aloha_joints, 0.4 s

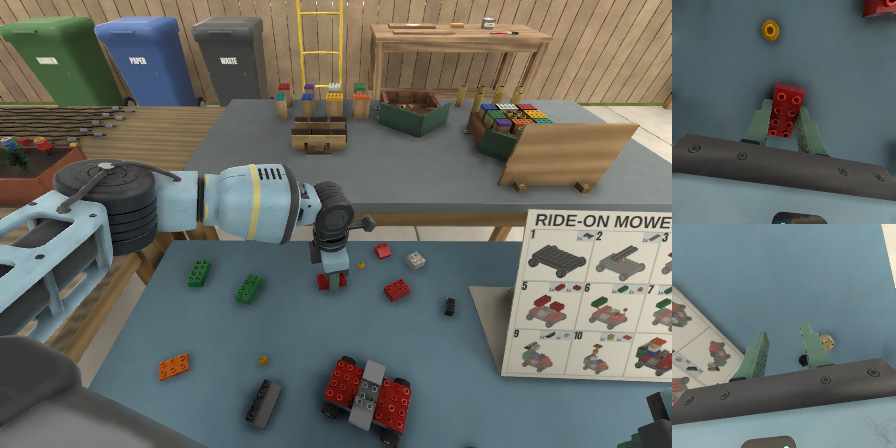R joints 122 68 -105 136 82 -81 -20, 359 -281 862, 0 -1 -100, -100 3 0, 41. L joints 109 29 -103 79 85 -71 -6, 572 172 759, 1 -1 -100, -85 -53 0, 31. Torso joints 389. Base. Head 20 43. Camera 198 28 1298, 69 25 -68, 34 -94 0
[1.903, 0.498, -1.791, 1.379, 1.482, -1.245, -0.103, 0.28, 2.132, 1.185, -1.838, 2.369, 1.438, -1.417, -0.351, 0.37, 0.389, 0.000, 0.000, 0.000, 0.346, 0.751]

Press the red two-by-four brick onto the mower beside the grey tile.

[1.939, 0.567, -1.802, 1.517, 1.476, -1.259, -0.181, 0.00, 2.133, 1.185, -1.838, 2.371, 1.439, -1.418, -0.349, 0.37, 0.389, 0.000, 0.000, 0.000, 0.346, 0.751]
